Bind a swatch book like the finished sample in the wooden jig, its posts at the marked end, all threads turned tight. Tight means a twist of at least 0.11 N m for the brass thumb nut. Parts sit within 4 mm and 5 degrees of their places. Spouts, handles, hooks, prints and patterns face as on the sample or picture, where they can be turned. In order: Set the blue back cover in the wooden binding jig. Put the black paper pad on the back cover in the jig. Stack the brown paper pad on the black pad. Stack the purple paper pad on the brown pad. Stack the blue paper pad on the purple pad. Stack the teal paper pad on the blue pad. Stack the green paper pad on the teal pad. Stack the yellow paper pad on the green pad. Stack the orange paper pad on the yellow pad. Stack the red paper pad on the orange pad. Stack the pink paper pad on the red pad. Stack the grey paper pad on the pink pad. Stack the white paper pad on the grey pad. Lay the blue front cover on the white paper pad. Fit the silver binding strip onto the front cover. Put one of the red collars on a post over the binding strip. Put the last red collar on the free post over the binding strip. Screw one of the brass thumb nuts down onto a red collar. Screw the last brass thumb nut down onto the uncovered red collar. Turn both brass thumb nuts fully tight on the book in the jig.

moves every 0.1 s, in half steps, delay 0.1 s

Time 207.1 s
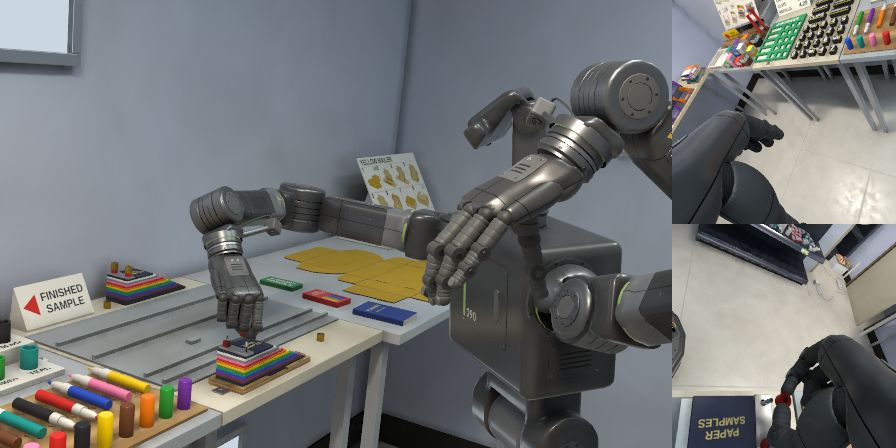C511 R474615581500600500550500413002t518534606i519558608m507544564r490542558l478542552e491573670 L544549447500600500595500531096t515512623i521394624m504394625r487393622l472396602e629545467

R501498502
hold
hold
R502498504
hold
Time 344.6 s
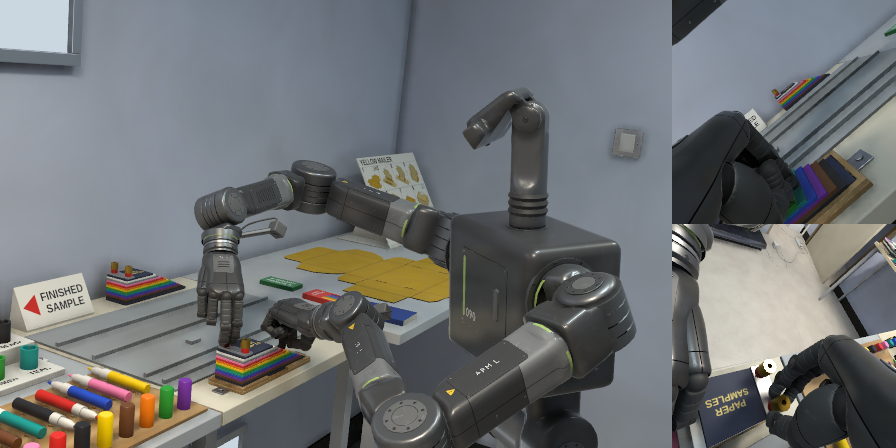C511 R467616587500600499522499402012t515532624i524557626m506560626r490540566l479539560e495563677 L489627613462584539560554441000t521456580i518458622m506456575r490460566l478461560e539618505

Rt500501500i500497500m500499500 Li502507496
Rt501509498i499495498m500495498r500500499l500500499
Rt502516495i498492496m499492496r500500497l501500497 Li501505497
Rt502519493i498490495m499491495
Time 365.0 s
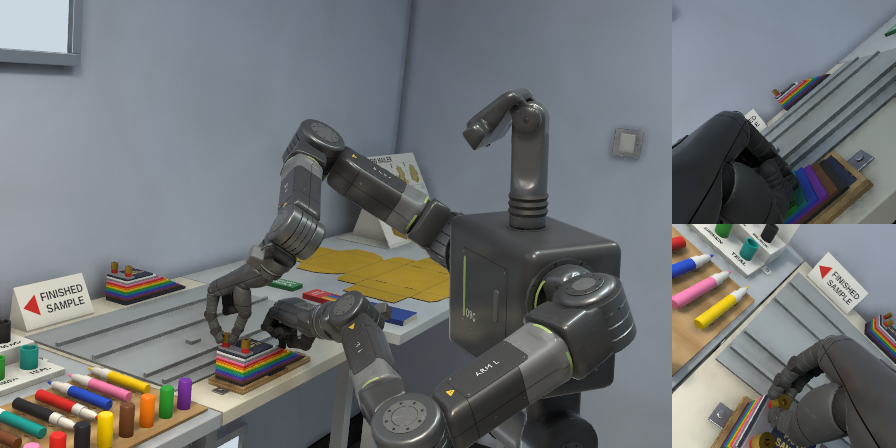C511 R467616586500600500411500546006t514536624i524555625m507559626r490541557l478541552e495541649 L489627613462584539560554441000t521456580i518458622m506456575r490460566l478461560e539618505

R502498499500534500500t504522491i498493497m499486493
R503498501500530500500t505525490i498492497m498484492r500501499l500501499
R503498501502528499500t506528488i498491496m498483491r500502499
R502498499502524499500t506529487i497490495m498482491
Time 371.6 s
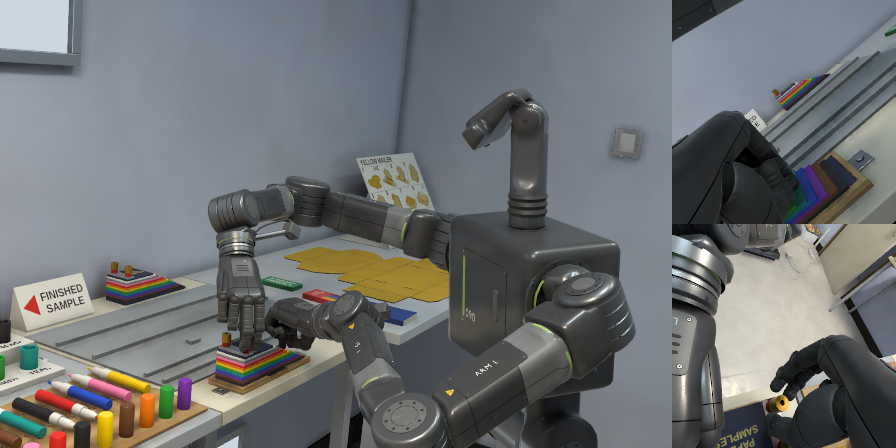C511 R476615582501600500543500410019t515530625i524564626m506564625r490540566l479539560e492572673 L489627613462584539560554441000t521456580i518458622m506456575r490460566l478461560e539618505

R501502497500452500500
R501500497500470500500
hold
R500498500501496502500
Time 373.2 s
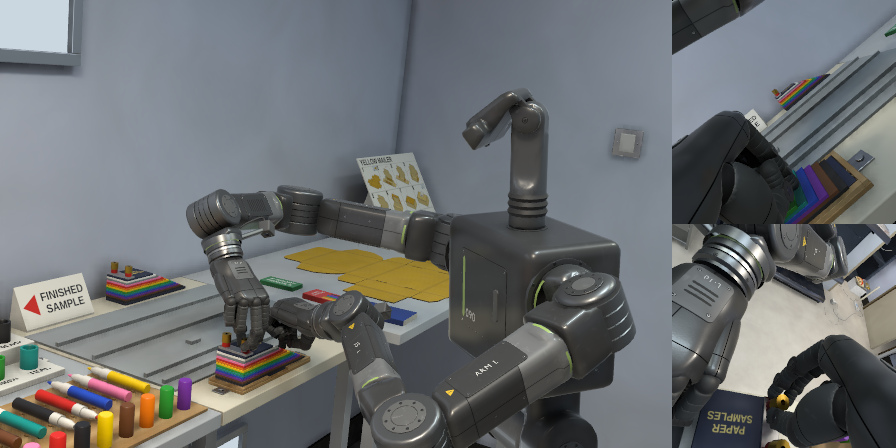C511 R476616582500600500563500423006t515535625i524556626m506557625r490540563l479539557e490574667 L489627613462584539560554441000t521456580i518459622m506456575r490460566l478461560e539618505

Rt501519493i498491496r500500497
Ri498490496m499492496r500500497
Rt502522492m500492496r500500497l500500498
R501498497500506500500t502523491i498489496m500491496l500500498e503492505
R501498497500518500500r500501497l500500498
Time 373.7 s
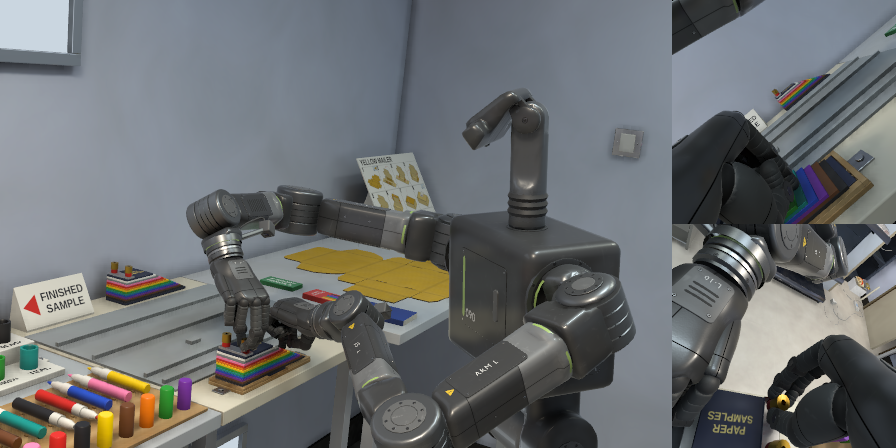C511 R476616582500600500563500423006t515535624i524555625m505556625r491540559l479540554e490574667 L489627613462584539560554441000t521456580i518459622m506456575r490460566l478461560e539617505

R503498496500538500500l500501498
R503500496500556500500
R503498496500574500500e522478554
R501498497500590500500t505523491i497491496r499501499l500501499
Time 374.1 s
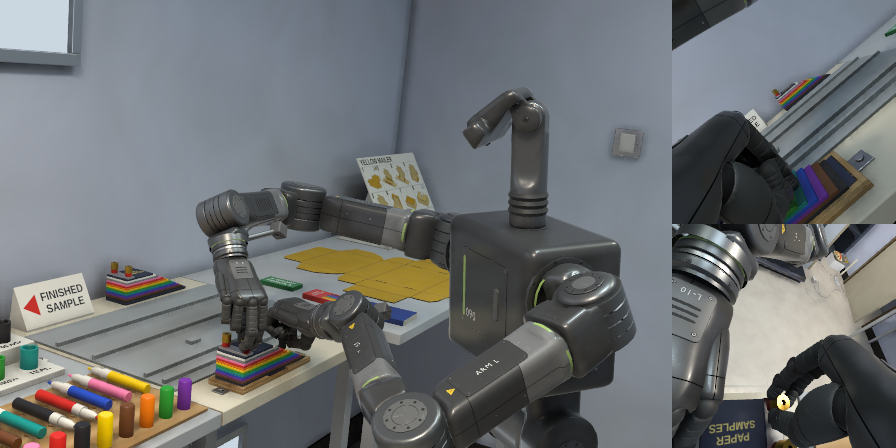C511 R476616582500600500538500407005t513535624i524554625m506556625r491540557l479541552e493571675 L489627613462584539560554441000t521456580i518459621m506456575r490460566l478461560e539617505

R501498497500594500500e528452547
R501498497500590500500
R501498497500584500500t509523491m500489494r500502500
R501498497500582500500
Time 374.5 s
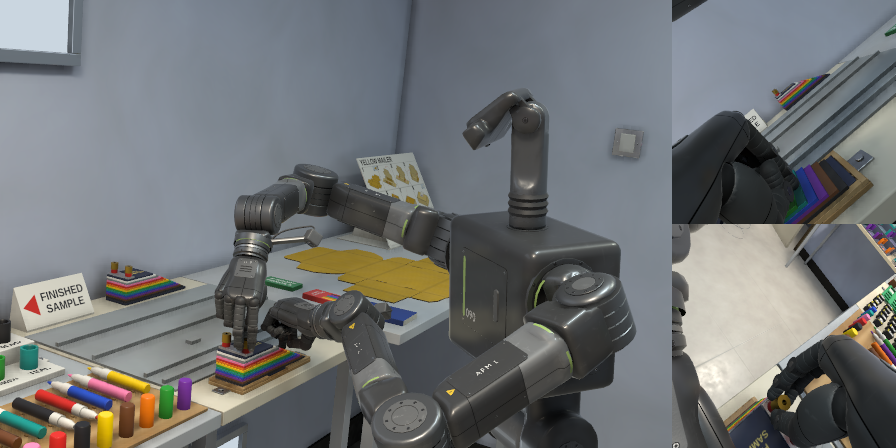C511 R476616582500600500477500403004t510536624i524553625m506558626r490541556l478542551e497562681 L489627613462584539560554441000t521456580i518458622m506456575r490460566l478461560e539618505

R501498497500578500500e502466486
R499498498500564500500t513522492i498493497m499486493r500501499
R498498496500546500500
R497498499500528500500t516522492i498495498m498484492
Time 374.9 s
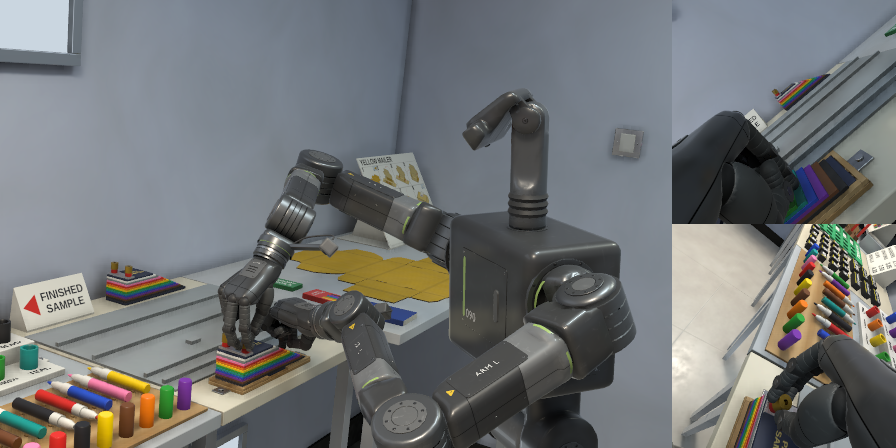C511 R476616582500600500435500424003t507537623i524551624m507560626r490543556l478542551e497557678 L489627613462584539560554441000t521456580i518458622m506456575r490460566l478461560e539618505

Rt513519493i498496498m499486493
Rt502508498i499499500m500494498
Rt495500499i500501500m501500500
Rt495499499m501501500
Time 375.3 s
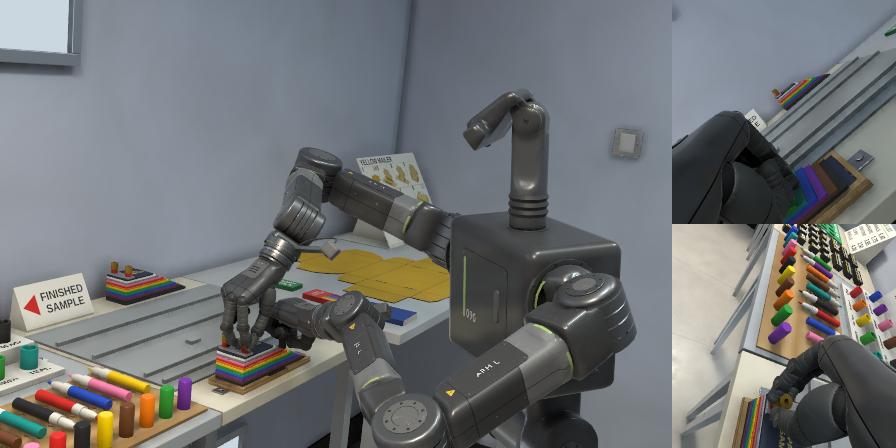C511 R477616582500600499429499430004t512537624i523551624m506561626r490543556l478542551e497557678 L489627613462584539560554441000t521456580i518458622m506456575r490460566l478461560e539618505

Rt497498500i500502500m500501500
Rt498498500i500503500m500502500
Rt500495500i501506500m500504499r500500501
Rt503495500i501511501m500505499r500499502l500499503
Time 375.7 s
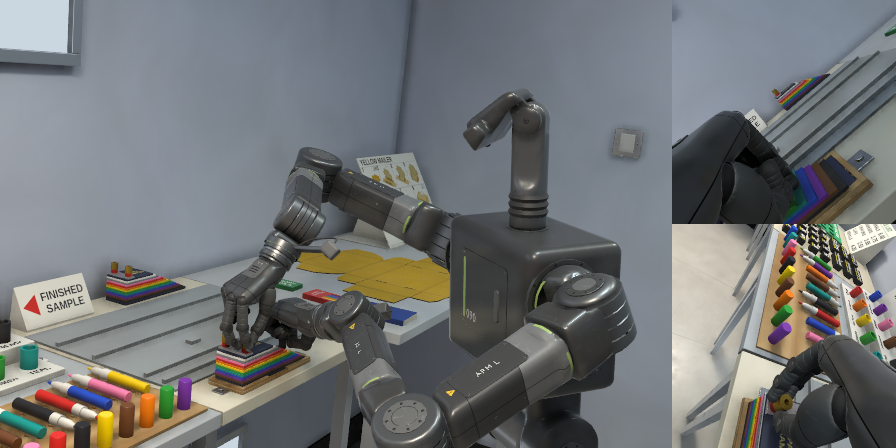C511 R477616582500600499429499430009t508534624i524553624m506563626r490543556l478542551e497557678 L489627613462584539560554441000t521456580i518458622m506456575r490460566l478461560e539618505

Rt505496500i501512501m500503499r500498506
Rt506498501i499509501m500499500r500499504l501498506 Li501507497
Ri499503501m500497500r500498506l500500504
Ri499499500r500499505l500499502
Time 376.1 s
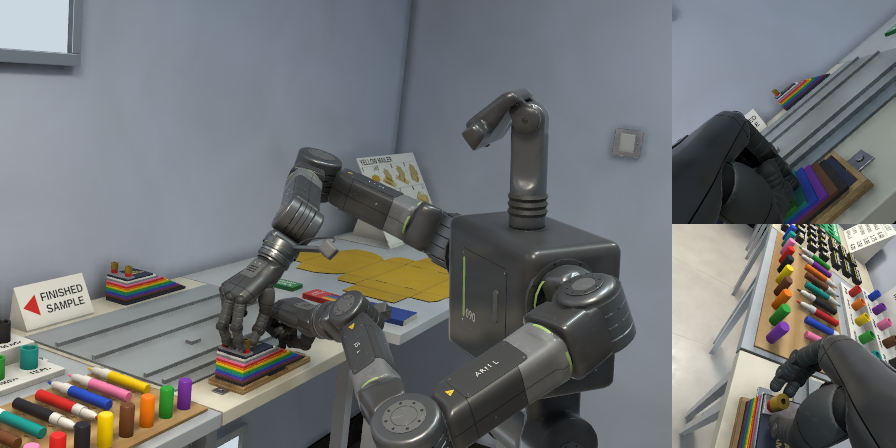C511 R476616582500600500429500430021t513530624i524566625m506566625r490542561l479540555e497557678 L489627613462584539560554441000t521456580i519459622m506456575r490460566l478461560e539618505

Rt501500500l500500502 Li500508496
R501498497
Rt501500500i500499500r500500501 Li499507496
Rl500500502
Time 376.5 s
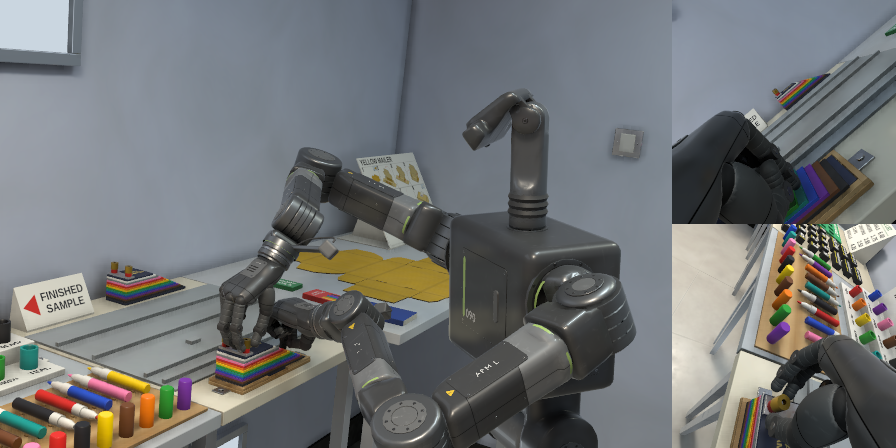C511 R476616582500600500429500430020t514530624i524564625m506564625r490540565l478540558e497557677 L489627613462584539560554441000t521456580i519459622m506456575r490460566l478461560e539618505

R501500497500496500500 Li500506497
R502500499500486500500 Li499504498
R501498502500472500500e506504513
R500498500500456500500
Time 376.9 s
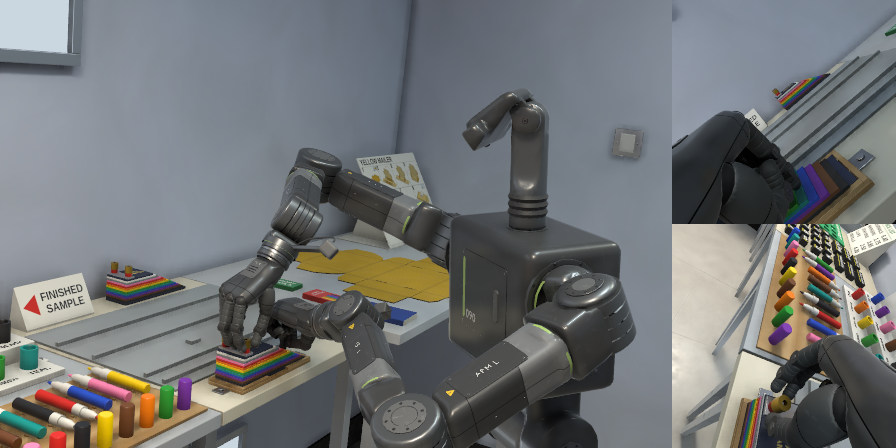C511 R476616582500600500433500425019t515529624i524564625m506564625r490540566l478540559e497557679 L489627613462584539560554441000t521456580i519459622m506456575r490460566l478461560e539618505

R499498498500440500500 Li501505497
R499500498500428500500 Li501505498
R499498498500422500500 Li501504498
R499498498498424501500e487552497 Li500504498
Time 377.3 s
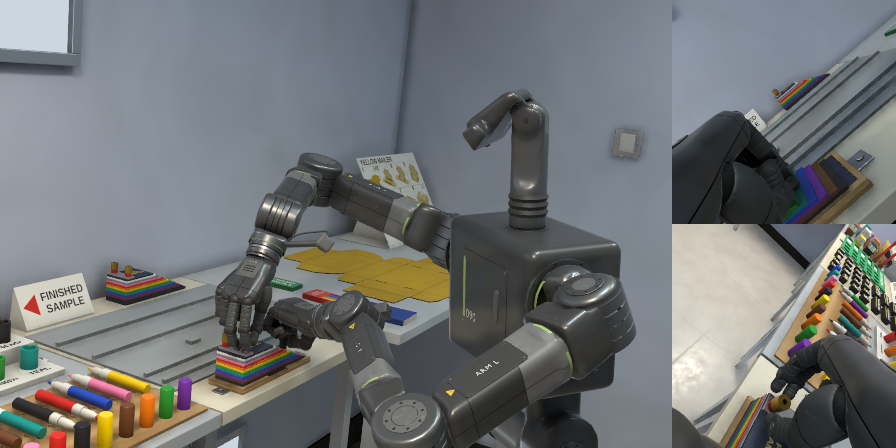C511 R476616582500600500470500405019t515529624i524564625m506564625r490540566l478540559e497562681 L489627613462584538560554441000t521456580i519459622m506456575r490460566l478461560e539618505

R501498497498434501500
R502500499500450500500 Li499504497
R501500497500466500500 Li499502499
R501500497500482500500
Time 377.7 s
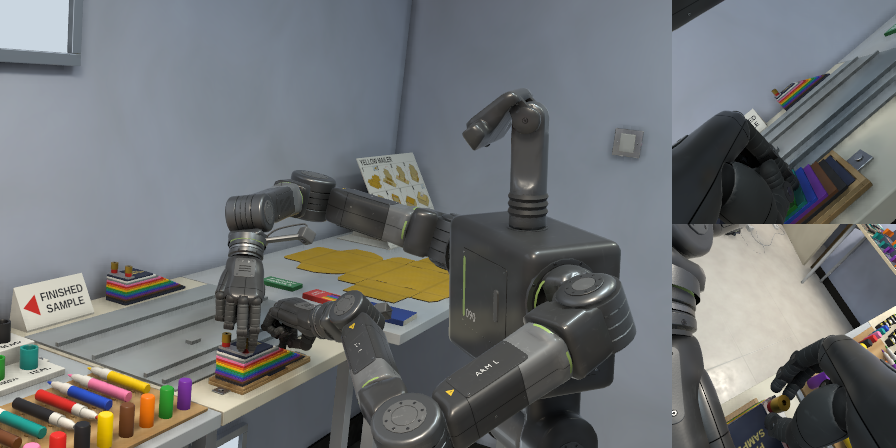C511 R476616582500600500511499401019t515529624i524564625m506564625r490540566l478540559e494569679 L489627613462584539560554441000t521456580i518458622m506456575r490460566l478461560e539618505

hold
hold
Rt500504500i500497500m500497500 Li499501499
Rt500505500i500496500m500495500 Li499500499
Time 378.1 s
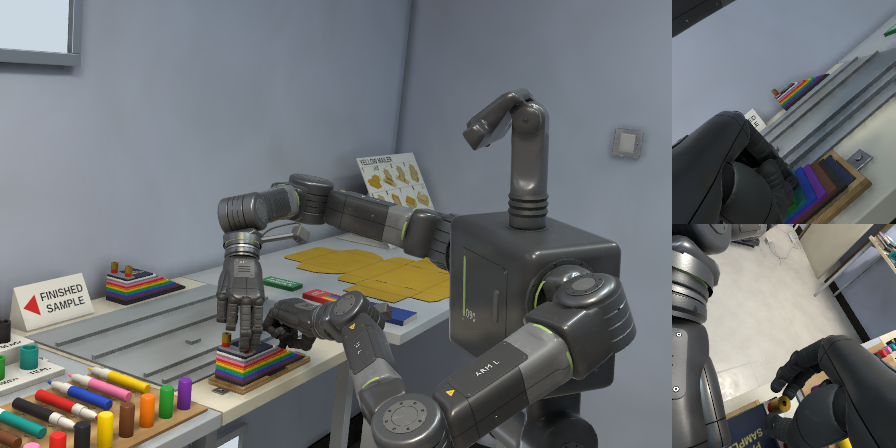C511 R476616582500600499516499401018t515530624i524563625m506564625r490540566l478540559e494570678 L489627613462584539560554441000t521456580i518458622m506456575r490460566l478461560e539618505

Rt500505500i500496500m500495500
Rt500505500i500495500m500495500 Li499501499
Rt500500499i500495500m500499500 Li499501500
Ri500495500m500500499
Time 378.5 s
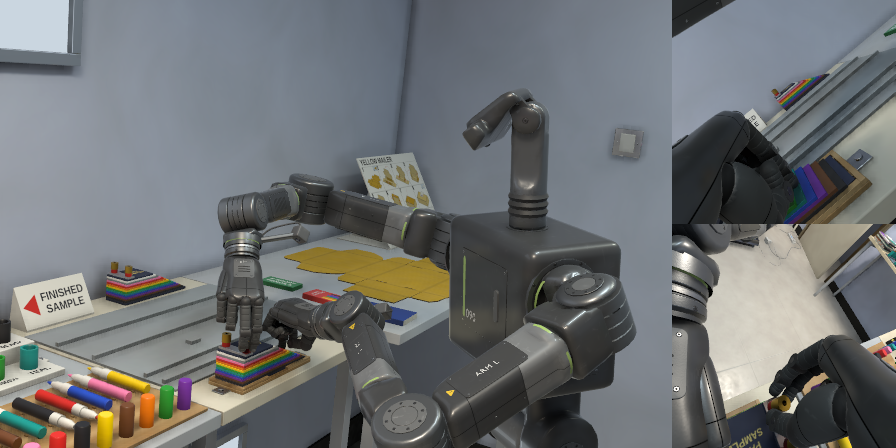C511 R476616582500600499516499401010t515534625i524557625m507560626r490540566l478540559e494570678 L489627613462584539560554441000t521456580i518457622m506456575r490460566l478461560e539618505

Rt500500499i500495500 Li499502500
Ri500495500 Li500503499
Rt500506499i499498499m500496499
Rt501513497i498495498m499493498r500500497l501500498 Li499501499
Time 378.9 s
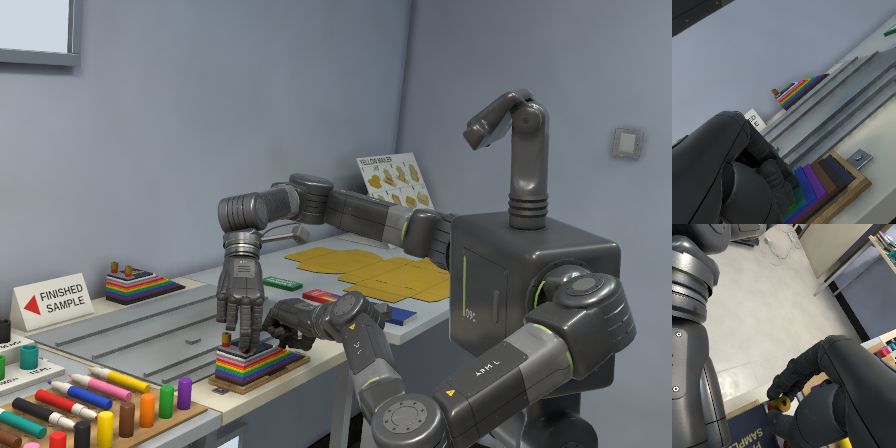C511 R476616582500600499516499401009t515533624i524554626m507560625r490540566l478540559e494570678 L489627613462584539560554441000t521456580i518457623m506456575r490460566l478461560e539618505

Rt501513496i498495497
Rt502515495i498493497m499493497l501500497 Li498499500
Rt502515495m500493497r500500497
Rt502516495i498491497m500492497l500500498
R499498498500502500500r500500497l500500498 Li499500499
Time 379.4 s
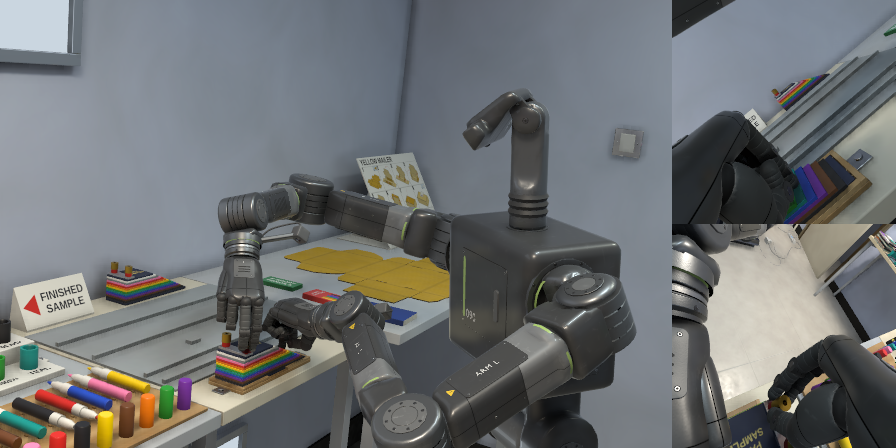C511 R476616582500600499516499401006t515535624i523555625m506559625r491540562l479540556e494570678 L489627613462584539560554441000t521456580i518457623m506456575r490460566l478461560e539618505

R499498498500516500500r500500497l500500498 Li499501499
R501498497500530500500
R501498497500538500500r499501497l500501498e511474513 Li498500500
R501498497500540500500l500501498 Li499501500
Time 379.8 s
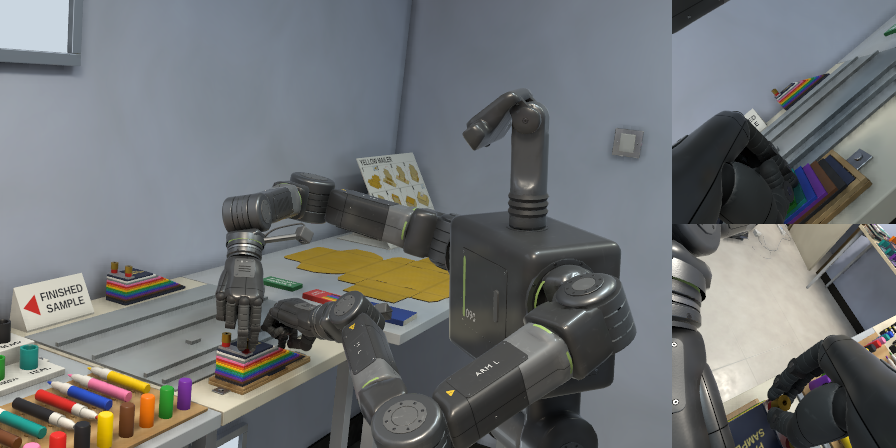C511 R476616582500600499503499400006t514535624i523554625m506559625r491540559l479540554e496567680 L489627613462584539560554441000t521456580i518456622m506456575r490460566l478461560e539618505

R499500498501536502500l500501498 Li499502499
R499500498500532500500i499493497m500491496r500501499l500501498 Li500503499
R499498498500528500500i499494497 Li500504498
R499498498502526499500t505517494r500502499
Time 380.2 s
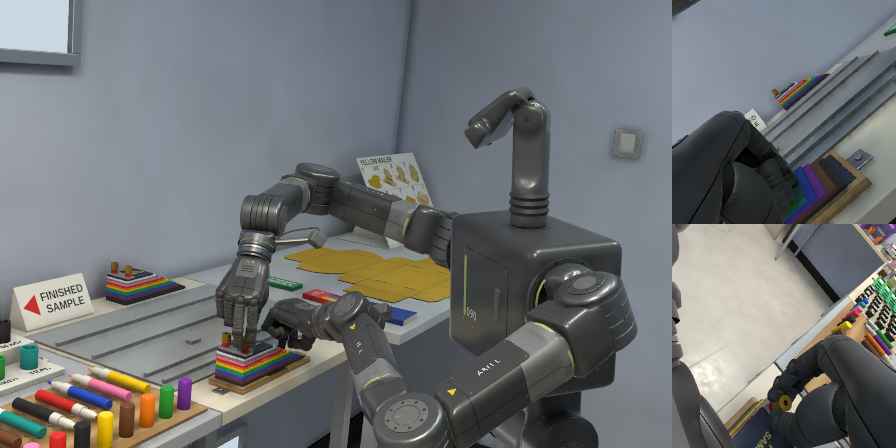C511 R476616582500600499479499402006t513535624i524552625m507559626r490541557l478541551e497564682 L489627613462584539559554441000t521456580i518456623m506456575r490460566l478461560e539617505

R499500498502524499500t505516495 Li501506497
R499498498500520500500t506518493i498494497m499489494
Rt506520492i498493497m498487494
R497498499500508500500t506522491i498492497m498486493 Li501506497
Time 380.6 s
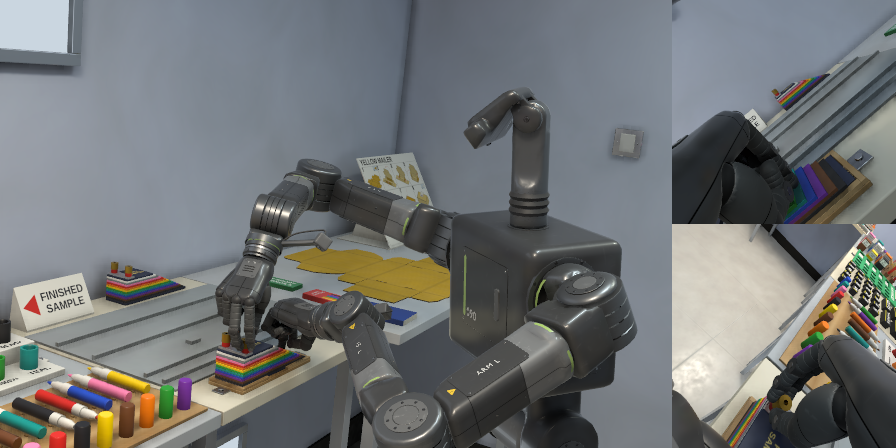C511 R476616582500600499464499407004t514536624i523552624m507560626r490543556l478542551e497562682 L489627613462584539559554441000t521456580i518457622m506456575r490460566l478461560e539617505

R497498499500516500500m498485493 Li501507497
R496498497501528502500
R497498499503538501500 Li502508497
R497498499502544499500e496482484 Li502508496
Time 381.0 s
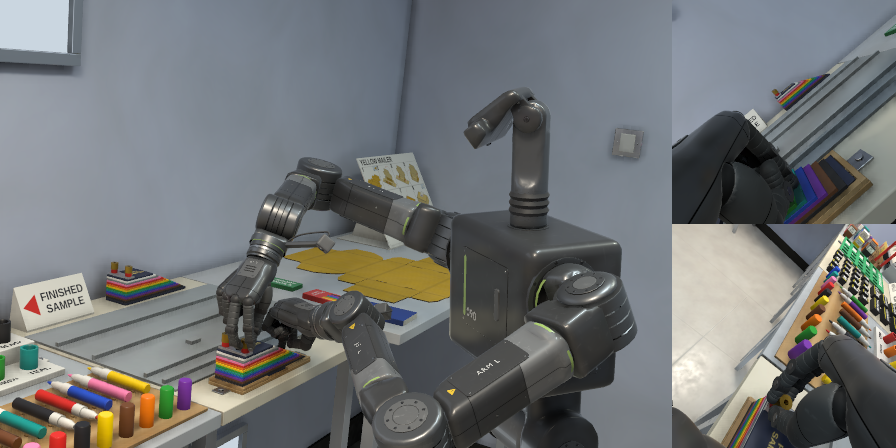C511 R476616582500600499452499412003t515537623i524550624m505560625r490543556l478542551e497561681 L489627613462584539559554441000t521456580i518457622m506456575r490460566l478461560e539617505

R497498499500544500500
R496498497500540500500
R496498497501524502500 Li501507497
Rt505515495i498496498m500489495
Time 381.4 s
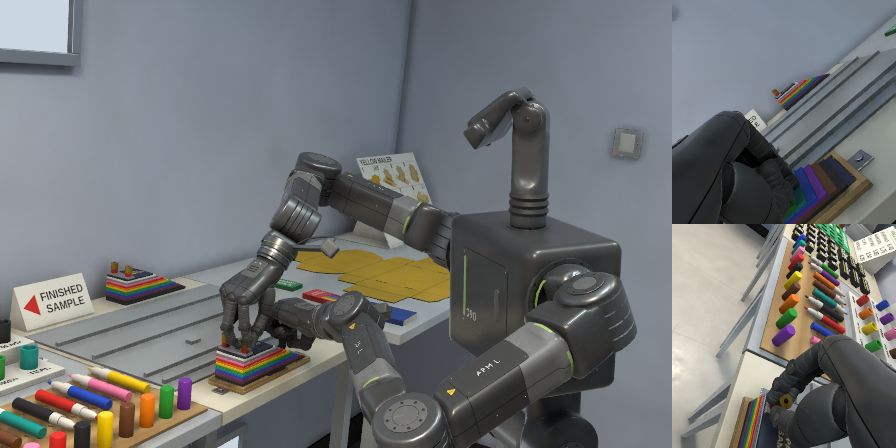C511 R477616582500600499430499429002t513538623i523549624m505560625r490543556l478542551e496559678 L489627613462584539559554441000t521456580i518458622m506456575r490460566l478461560e539617505

Rt502504499i500499500m500497499
Rt501500500i500502500m500501500 Li499508496
Rt501499500m500502500 Li498508495
Rt502499500i500504501m500502500 Li498508496
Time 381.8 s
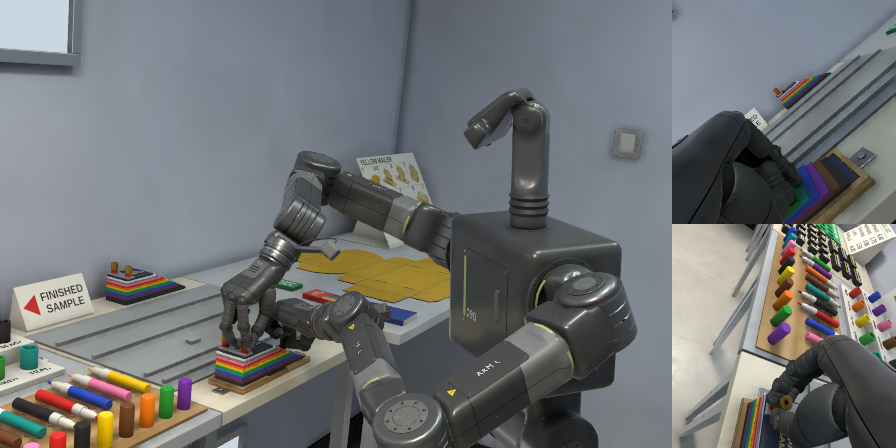C511 R476616582499600499429499430005t512535624i523549624m505561626r490543556l478542551e496559678 L489627613462584539560554441000t521457580i520457623m506456575r490460566l478461560e539617505

Rt502498500i500504501m500502500 Li501506497
Rt502495500i501510501m500504500r500499502l500499501 Li501506497
Ri502515501m501505499r500500504l500499504
R496498500i501517501m501503499r500499503l500499503 Li501505497
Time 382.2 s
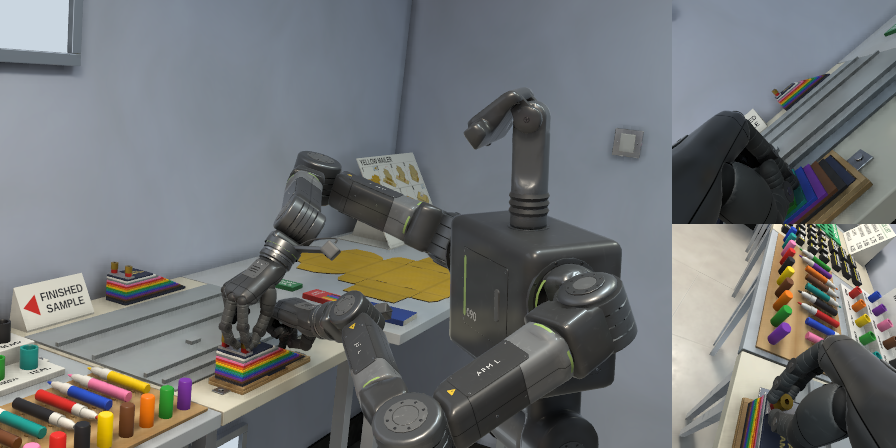C511 R477616582499600499429499430012t514532624i524554624m505565626r490542557l478541551e496559678 L489627613462584539559554441000t521456580i518458622m506456575r490460566l478461560e539617505

Rt501499501m501499500r500498506l501499505
Rt501499501i499501501r500498505
Ri499497501l500500503
Rm500499500r500500502l500500502
